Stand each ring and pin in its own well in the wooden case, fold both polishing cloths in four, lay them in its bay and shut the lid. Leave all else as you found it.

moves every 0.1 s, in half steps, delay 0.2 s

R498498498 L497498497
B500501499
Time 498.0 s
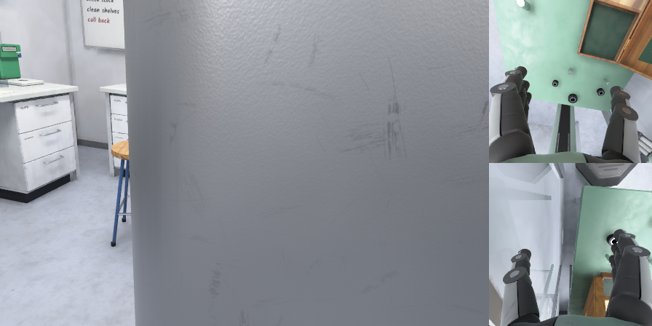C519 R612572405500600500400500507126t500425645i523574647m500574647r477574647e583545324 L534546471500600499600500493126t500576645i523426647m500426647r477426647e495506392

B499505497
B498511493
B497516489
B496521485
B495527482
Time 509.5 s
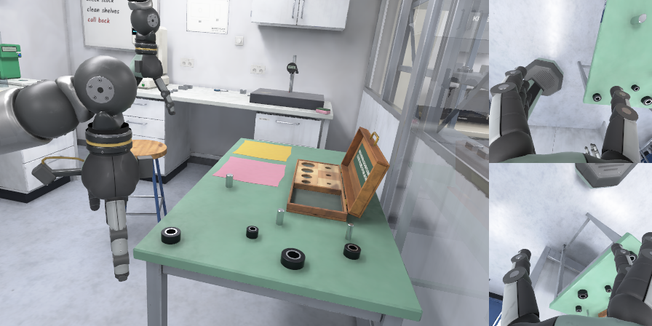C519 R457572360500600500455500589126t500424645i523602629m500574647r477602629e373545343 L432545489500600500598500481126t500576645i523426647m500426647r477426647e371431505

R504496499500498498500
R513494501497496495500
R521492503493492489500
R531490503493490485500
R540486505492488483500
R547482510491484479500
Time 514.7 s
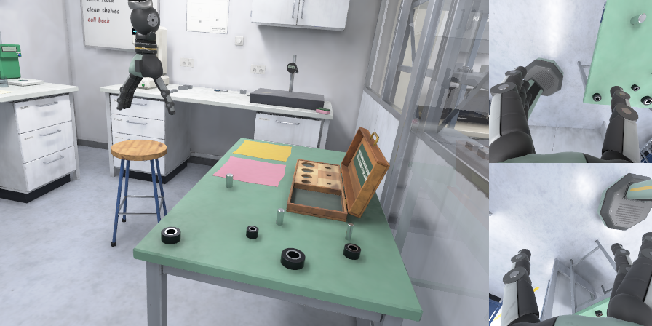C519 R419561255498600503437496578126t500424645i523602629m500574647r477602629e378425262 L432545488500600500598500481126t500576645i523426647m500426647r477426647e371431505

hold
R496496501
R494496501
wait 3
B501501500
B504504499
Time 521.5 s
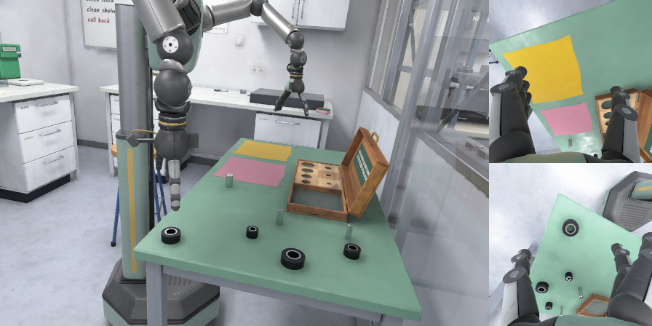C519 R464579425499600503469497595126t500424645i523602629m500574647r477602629e428444446 L561564637500600500585500447126t500576645i523426647m500426647r477426647e510450675

hold
R498516502500502500500t500503500m500497500
R497536505t500506500m500494500
R497548505t500509500m500491500
R497552503t500510500m500490500
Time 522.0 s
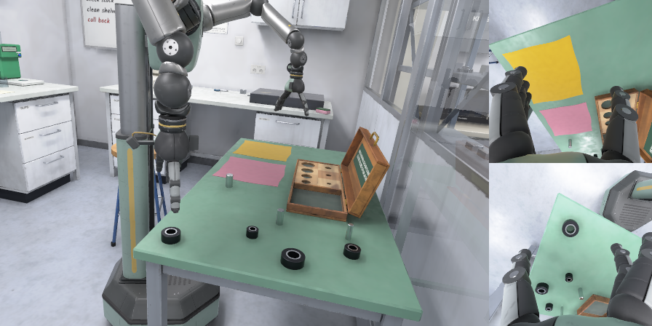C519 R464582425499600504470496595126t500426645i523602629m500572647r477602629e429445445 L561564637500600500585500447126t500576645i523426647m500426647r477426647e510450675

R497554503t500510500m500490500
R496552501t500508500m500490500
R498542500t500507499m500489499
R498532502t500506499m500489499
R498516502t500506500m500489500
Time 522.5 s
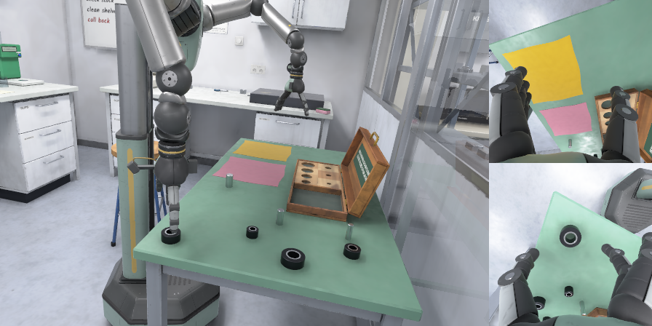C519 R464596425499600504470496595099t500440646i523602629m500556647r477602629e435454440 L561564637500600500585500447126t500576645i523426647m500426647r477426647e510450675

Rt500507500m500494500
Rt500508500m500494500
Rt500509500m500495500
Rt500509499
Rt500501500m500495500
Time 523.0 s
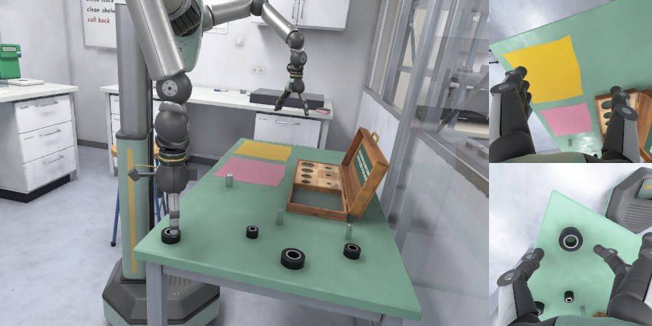C519 R464599425499600503470496595078t500448645i523602629m500544646r477602629e437458439 L561564637500600500585500447126t500576645i523426647m500426647r477426647e510450675

Rt500509499i500497503m500480497r500497503
Rt500499500i500500501m500500501r500500501
Rt500502500m500505501
Rt500503500i500501499m500508501r500501499
R497502503t500502500m500501500
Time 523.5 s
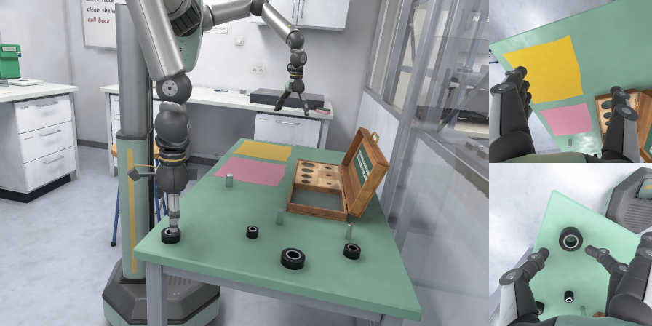C519 R464599425499600503470496595061t500455645i523602630m500534646r477602630e437458439 L561564637500600500585500447126t500576645i523426647m500426647r477426647e510450675

R497512503t500505500
R495524503t500503500i500501499m500494499r500501499
R497528503t500501500i500502498m500499500r500502498
R497528503t500502500m500498500
R497524503500502498500i500504497m500502500r500504497
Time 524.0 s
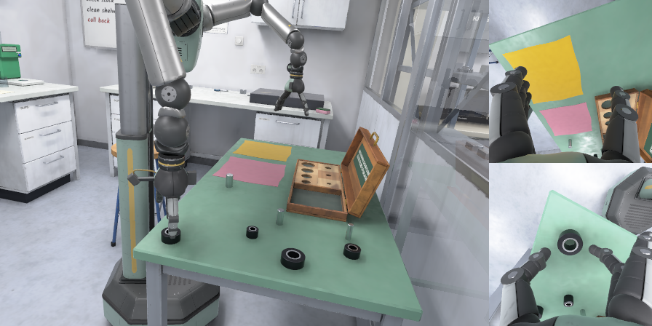C519 R463603426499600504470496595060t500459645i523600632m500536646r477600632e439460439 L561564637500600500585500447126t500576645i523426647m500426647r477426647e510450675

R496520501i500503497m500498500r500503497
R498512500t500504500m500495500
R498504502t500508500i500501499m500491500r500501499
Rt500510500m500494500
R498498502t500511500m500495500
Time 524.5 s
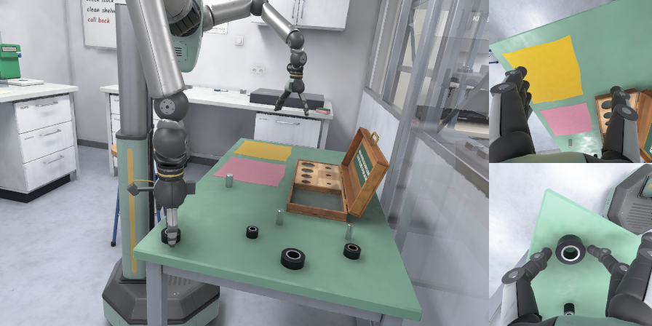C519 R463609426500600503471497596055t500461645i523602629m500534647r477602629e442464438 L561564637500600500585500447126t500576645i523426647m500426647r477426647e510450675

Rt500501499i500499501m500497499r500499501
Rt500503499i500496503m500489498r500496503
Rt500507498i500494505m500481495r500494505
Rt500511497i500494505m500480494r500494505
Rt500514497i500494505m500480494r500494505
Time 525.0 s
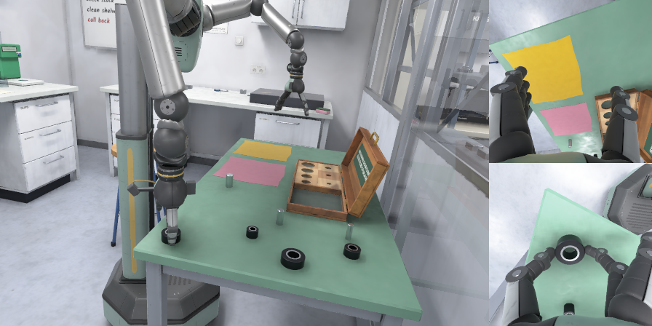C519 R463609426500600503471497596044t500467645i523600631m500529646r477600631e442465438 L561564637500600500585500447126t500576645i523426647m500426647r477426647e510450675

Ri500494505r500494505
R498494502i500493505r500493505
R501474504i500493504r500493504
R507450511i500494504r500494504e469470507
R519434529i500493504r500493504e465464510
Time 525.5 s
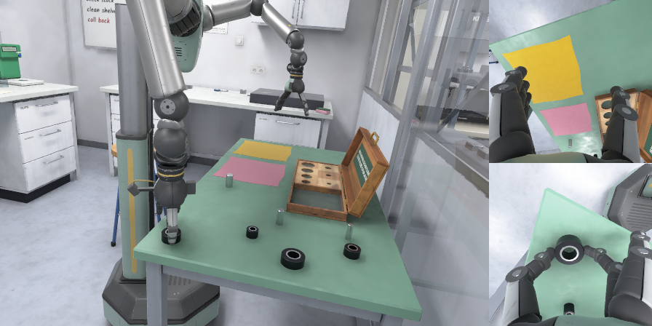C519 R463608426500600503471497596042t500467645i523591638m500527646r477591638e442464438 L561564637500600500585500447126t500576645i523426647m500426647r477426647e510450675

R536432549i500493504r500493504
R552448566
R565468580
R570484585i500497501r500497501
R571494587
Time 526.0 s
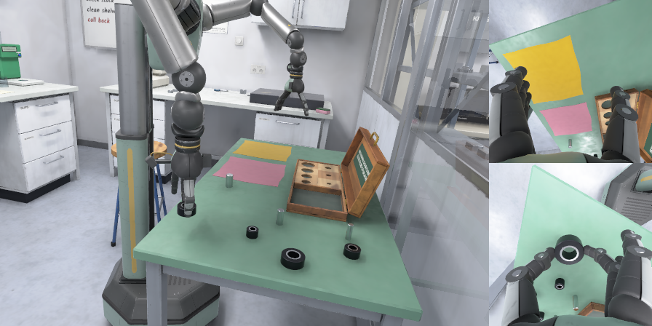C519 R473594437500600503471497596042t500467645i523582644m500527646r477582644e435456440 L561564637500600500585500447126t500576645i523426647m500426647r477426647e510449675

R571498587
R569498587i500498501r500498501
R569496589
R571496589
R571496589
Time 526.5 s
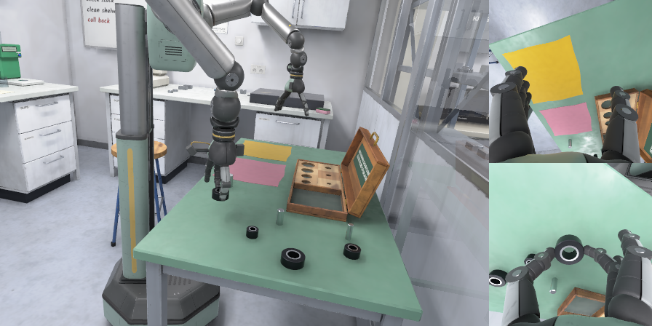C519 R492593460500600503471497596042t500467645i523579645m500527646r477579645e444465437 L561564637500600500585500447126t500576645i523426647m500426647r477426647e510449675

R571498589
R571498587
R569496587
R569496587
R569496587
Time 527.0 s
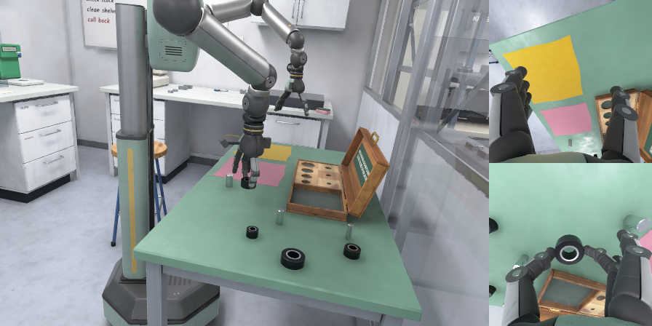C519 R512593483500600503471497595042t500467645i523578645m500527646r477578645e462482438 L561564637500600500585500447126t500576645i523426647m500426647r477426647e510449675

R569496589e595558549
R571496589e598542556
R571496589500498500500e602522563
R569496587e599502566
R569496587e598486572
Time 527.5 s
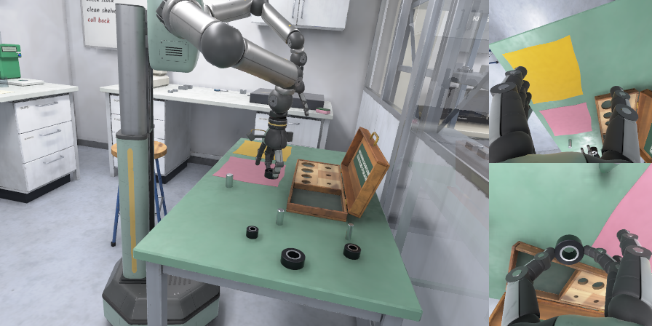C519 R532593507499600503470497595042t500467645i523578645m500527646r477578645e486498449 L561564637500600500585500447126t500576645i523426647m500426647r477426647e510450675

R567496588e596478581
R569496587e587480585
R568496585
R568498585
R568502585
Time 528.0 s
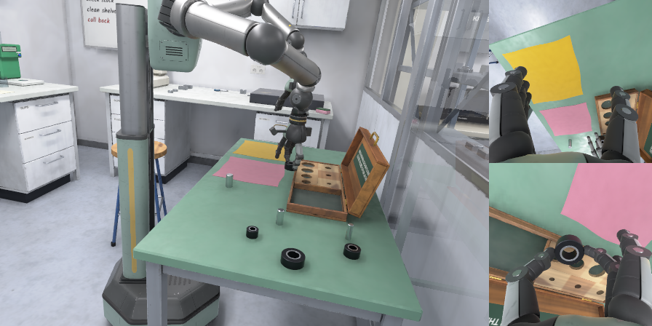C519 R552593530499600503470497595042t500468645i523578645m500527646r477578645e512495469 L561564637500600500585500447126t500576645i523426647m500426647r477426647e510449675

R563508580
R555516572
R535526548
R518528525
R506516507
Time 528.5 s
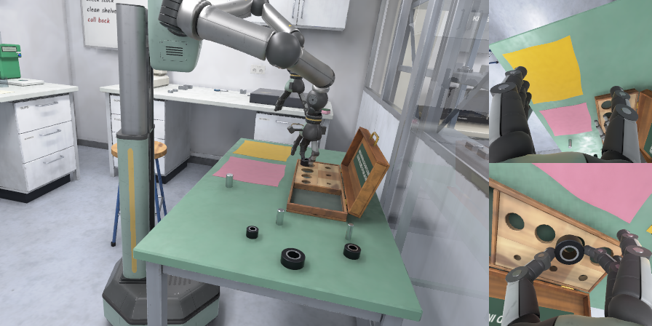C519 R569596551499600503470497595042t500468645i523578645m500527646r477578645e526498494 L561564637500600500585500447126t500576645i523426647m500426647r477426647e510449675

R500504500
hold
hold
hold
hold
hold
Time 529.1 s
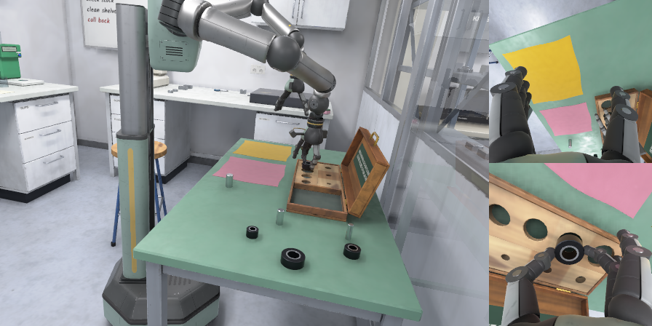C519 R571600553499600503470497595042t500468645i523578645m500527646r477578645e527500499 L561564637500600500585500447126t500576645i523426647m500426647r477426647e510449675

R496496499
hold
R498496498
hold
hold
R498502502
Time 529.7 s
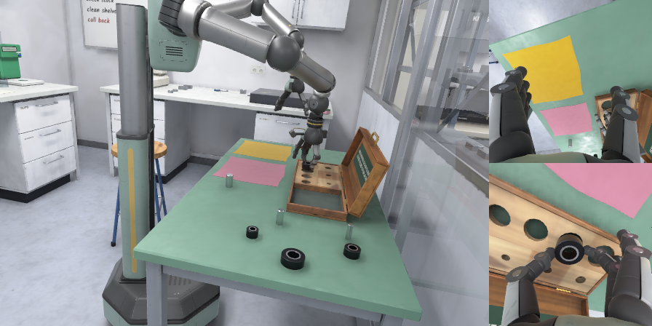C519 R571600552499600503470497595042t500468645i523578645m500527646r477578645e527500499 L561564637500600500585500447126t500576645i523426647m500426647r477426647e510449675

R501506504
R499508504
R498506502
R498506498
R498506498
R498506498
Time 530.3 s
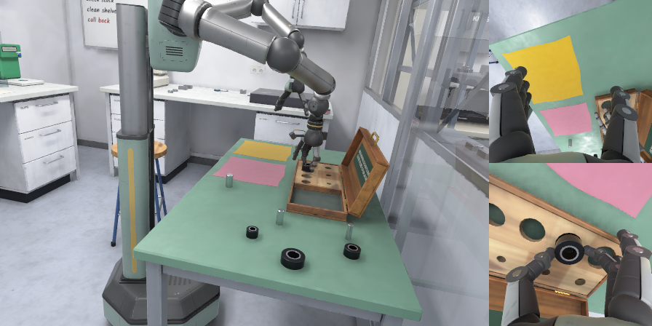C519 R571602553499600503470497595042t500468645i523578645m500527646r477578645e527502500 L561564637500600500585500447126t500576645i523426647m500426647r477426647e510449675

R498504500
hold
R496498501
hold
hold
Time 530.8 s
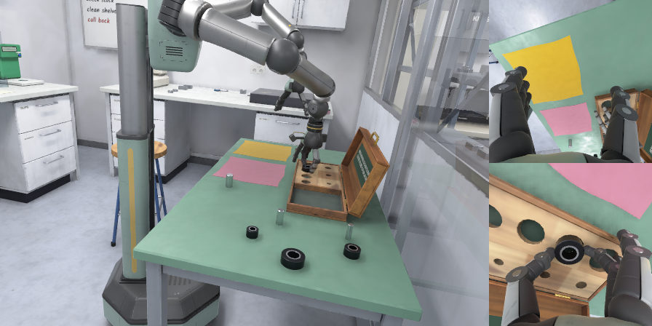C519 R571604553499600503470497595042t500468645i523578645m500527646r477578645e527503501 L561564637500600500585500447126t500576645i523426647m500426647r477426647e510449675

R498500500t500507499m500490498
R498502500t500499500m500499500
Rm500501500
R498498498t500499500
R494480493t500499500m500500499
R492458481t500502500i500525484m500496499r500525484
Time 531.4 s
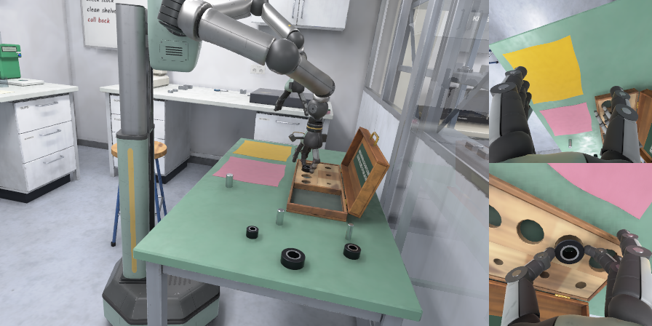C519 R571604553500600503470497595044t500467645i523578645m500529647r477578645e527503501 L561564637500600500585500447126t500576645i523426647m500426647r477426647e510449675

R481448453t500507499i500521487m500489498r500521487
R469454427t500512498i500510493m500482496r500510493
R464468410t500500501i500508493m500501501r500508493e469472417
R464480403t500500501m500507502
R464490402500500502500i500506495r500506495
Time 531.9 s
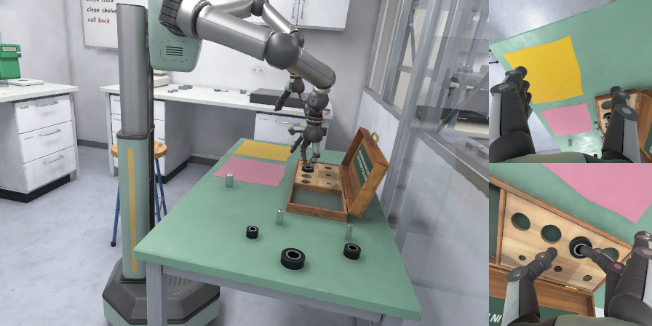C519 R568595544500600503470497595031t500471644i523596634m500520645r477596634e524498489 L561564637500600500585500447126t500576645i523426647m500426647r477426647e510449675

R461496400i500503498r500503498
R459498400
R459496400
R461496400
R462496402
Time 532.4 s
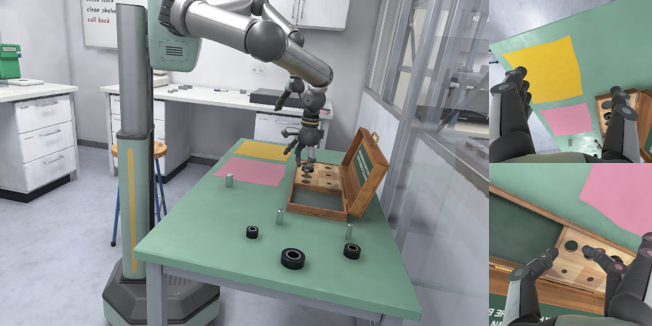C519 R558592517499600503470496595038t500471645i523603629m500526647r477603629e510493467 L561564637500600500585500447126t500576645i523426647m500426647r477426647e510449675

R461496400
R462496402
R462496402
R462494404
R461496400
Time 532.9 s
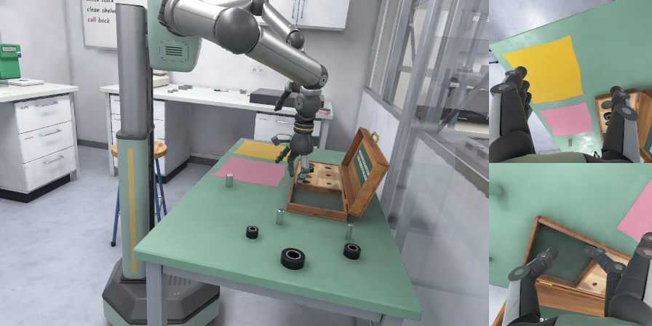C519 R547592490499600504470496595038t500471645i523603629m500527647r477603629e492490451 L561564637500600500585500447126t500576645i523426647m500426647r477426647e510449675

R460498404
R463504408
R467510415
R474516438
R484520465
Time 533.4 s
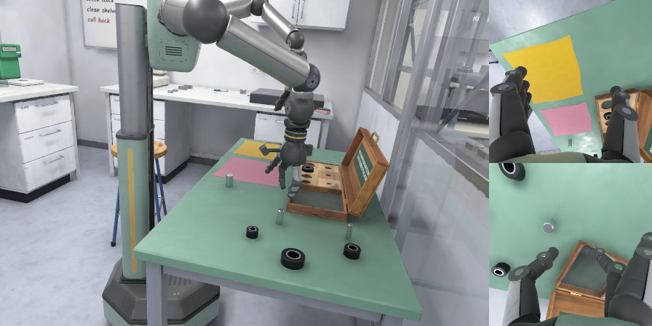C519 R537592463499600504470496595038t500471645i523603629m500527647r477603629e476486442 L561564637500600500585500447126t500576645i523426647m500426647r477426647e510449675

R493514487
hold
hold
hold
R498496500
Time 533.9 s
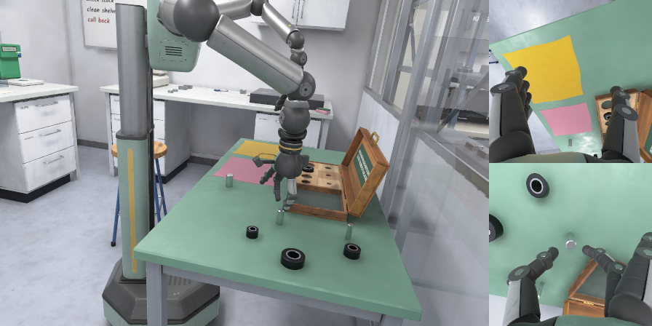C519 R534596454499600504470496595038t500471645i523603629m500527647r477603629e472485441 L561564637500600500585500447126t500576645i523426647m500426647r477426647e510449675

hold
hold
hold
hold
R499512504t500503500m500497500
R497528507t500504499m500494498
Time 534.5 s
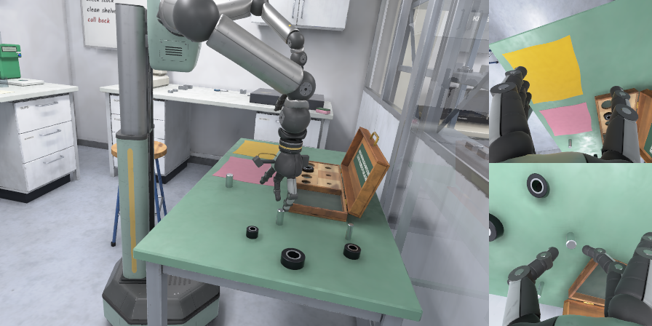C519 R534596454499600504470496595038t500471645i523603629m500527647r477603629e472485441 L561564637500600500585500447126t500576645i523426647m500426647r477426647e510449675

R497534505t500501500m500499500
R498528502t500502500m500498500
R498516502t500505499i500498501m500493499r500498501e513502505
R498504500t500502500i500500499m500498500r500500499
R498498500t500505500i500501499m500496500r500501499
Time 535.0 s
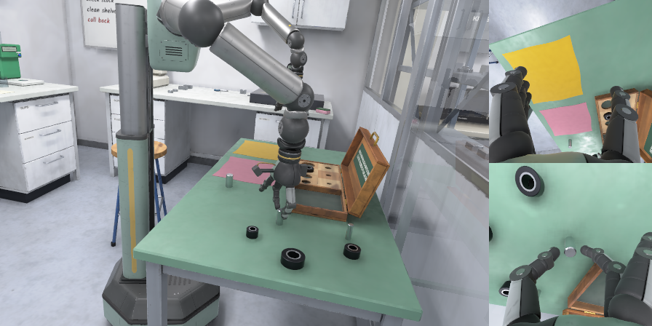C519 R534603455499600504470496595032t500474645i523603629m500523646r477603629e475488442 L561564637500600500585500447126t500576645i523426647m500426647r477426647e510449675

Rt500507501m500495501
Rt500510501m500491501
Rt500503499i500499501m500496499r500499501
Rt500507497i500495505m500489495r500495504
Rt500511495i500494505m500482491r500494505
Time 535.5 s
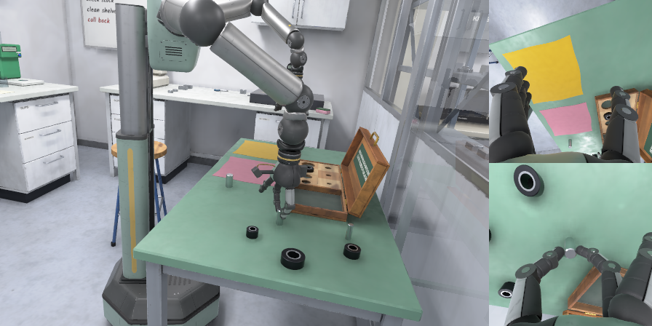C519 R534603454499600504470496595017t500482645i523603629m500516647r477603629e475487442 L561564637500600500585500447126t500576645i523426647m500426647r477426647e510449675

Ri500494505r500494505
Rt500512495i500494505m500483493r500494505
Ri500494505r500494505
Ri500493505r500493505
R499484504i500494504r500493504
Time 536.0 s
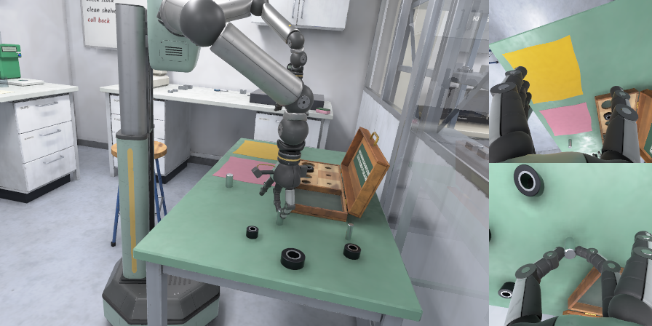C519 R534603454499600504470496595014t500482644i523596635m500514646r477595635e475487442 L561564637500600500585500447126t500576645i523426647m500426647r477426647e510449675

R502460508r500493504
R509440521i500495503r500493504
R521430540i500495503r500493504
R534438562r500493504
R549456581
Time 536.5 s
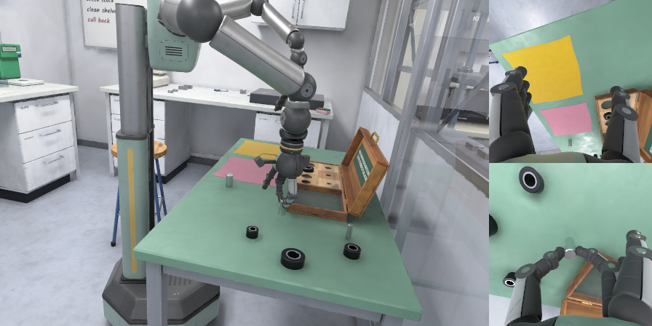C519 R536595457499600504470496595014t500483644i523588641m500515646r477585642e474485441 L561564637500600500585500447126t500576645i523426647m500426647r477426647e510449675

R556476594i500497501
R559490598
R559498598e585512549
R554500597i500496502r500499500
R557498598
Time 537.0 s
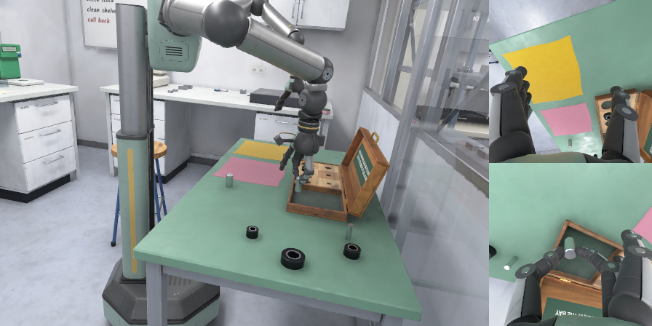C519 R550587480499600503470496595014t500483644i523582643m500515646r477579645e487487447 L561564637500600500585500447126t500576645i523426647m500426647r477426647e510449675

R555498598
R554498597
R556498596
R559498598
R557498598
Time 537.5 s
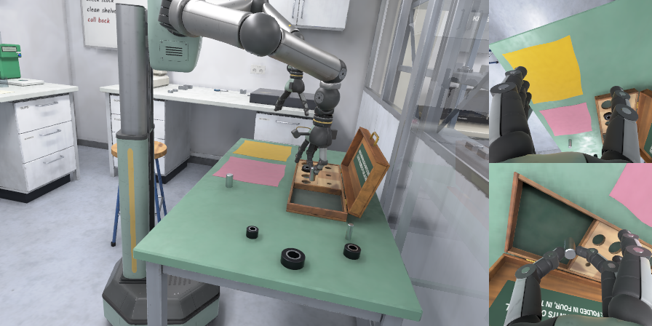C519 R566588505499600503470496595014t500483644i523579645m500515646r477578645e508490463 L561564637500600500585500447126t500576645i523426647m500426647r477426647e510449675

R557500598
R557502598e557500610
R551506593e552492615
R550514585e543498620
R537524566
